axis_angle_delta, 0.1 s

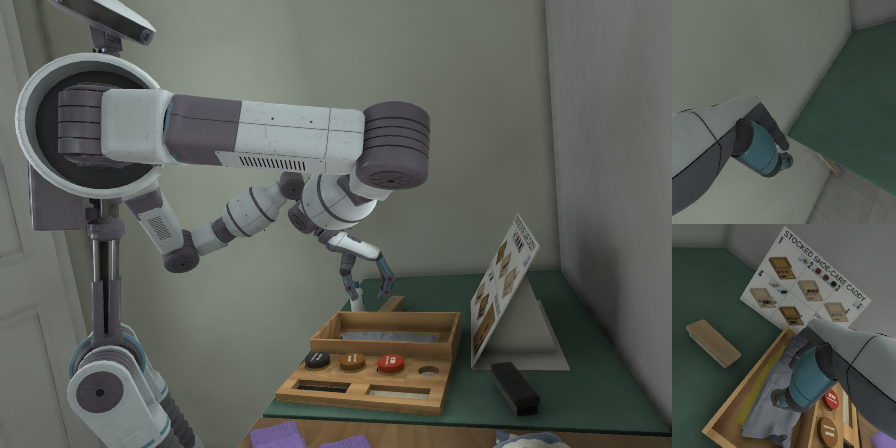R 526 -41 124, 0 -1 -100, 83 -56 0, 50, tips 21 23 153, 30 93 155, 6 93 155. L 610 392 181, 0 0 -100, -95 -31 0, 0, tips 22 -44 153, 25 -72 155, 8 -54 93. Base. Camera 72 -1059 475, 36 92 -15, 92 -38 -13

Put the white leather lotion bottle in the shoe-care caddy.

right position: 1.4 5.1 0.1; rotation: 0.06 -0.04 1.00 7.5; thumb: 0.0 0.0 0.0; index: 0.0 0.0 0.0; middle: 0.0 0.0 0.0
left position: 0.0 0.0 0.0; rotation: -0.79 -0.59 -0.14 0.1; thumb: 0.0 0.0 0.1; index: 0.0 0.0 0.0; middle: 0.0 0.0 0.0
base: 0.0 0.0 0.0
